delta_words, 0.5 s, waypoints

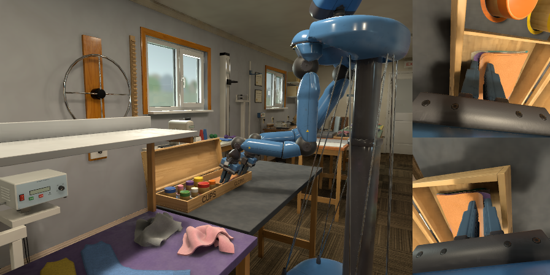R 205 399 1577, -31 92 22, 76 38 -52, 13. L 90 399 1411, -31 93 21, -77 -38 52, 13. Base. Camera 441, 0 12 99, 100 1 0

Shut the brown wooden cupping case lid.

R right 8 up 12 near 6 tipaway 0 L right 9 up 11 near 6 tipaway 0 B500500500
